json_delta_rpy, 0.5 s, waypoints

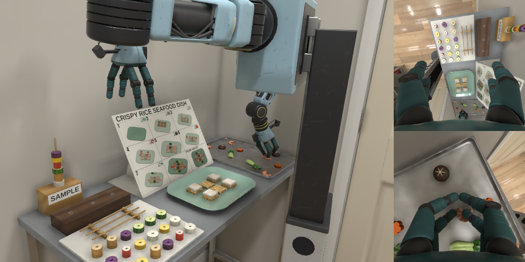R 110 -474 46, -27 -32 -91, -76 65 0, 0, tips 19 -9 129, 19 7 128, -19 13 130, -19 -13 130. L 341 239 391, 0 0 -100, 93 -36 0, 112, tips 19 66 131, 19 -66 131, -19 -66 131, -19 66 131. Base. Camera -134 899 560, 38 -87 -30, -91 -41 4

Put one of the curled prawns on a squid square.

{"right": {"position": {"x": 3.3, "y": 11.1, "z": 22.7}, "rotation": {"roll": 0.0, "pitch": 0.2, "yaw": -6.1}, "thumb": {"thumb_x": 0.0, "thumb_y": 0.0, "thumb_z": 0.3}, "index": {"index_x": 0.0, "index_y": -0.9, "index_z": -0.6}, "middle": {"middle_x": 0.0, "middle_y": -6.6, "middle_z": -2.2}, "ring": {"ring_x": 0.0, "ring_y": 6.5, "ring_z": -2.2}}, "left": {"position": {"x": 0.1, "y": 0.4, "z": -0.1}}, "base": {"forward": -0.1, "left": 0.1, "turn_left": 0.0}}
